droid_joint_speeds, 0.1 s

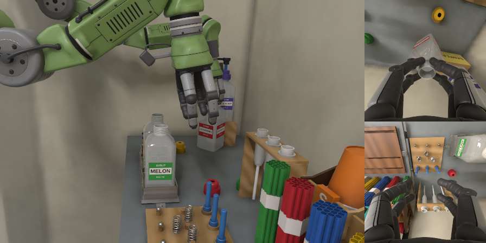R joints 12 -15 57 84 118 152 21, 492 -282 1025, 20 -2 -98, 11 99 0, 50, tips 18 -33 146, 18 33 146, -18 33 146, -18 -33 146. L joints -5 41 14 46 143 110 62, 701 154 959, 18 1 -98, -6 100 0, 7, tips 19 15 145, 18 -8 146, -18 -14 146, -18 22 147. Torso joints 797. Base. Camera 314 -778 1156, 27 92 -27, 96 -27 5

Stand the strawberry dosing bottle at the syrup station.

[0.00, 0.00, 0.00, 0.00, 0.00, 0.00, 0.00, 0.60, 0.000, 0.000, 0.000, 0.000, 0.000, 0.000, 0.000, 0.000, 0.000, 0.000, 0.000, 0.000, -0.03, -0.98, 0.88, 0.78, -0.56, 1.10, -1.02, 1.00, 0.000, 0.000, 0.000, 0.000, 0.000, 0.000, 0.000, 0.000, 0.000, 0.000, 0.000, 0.000, 0.001, 0.000, 0.000, 0.00]
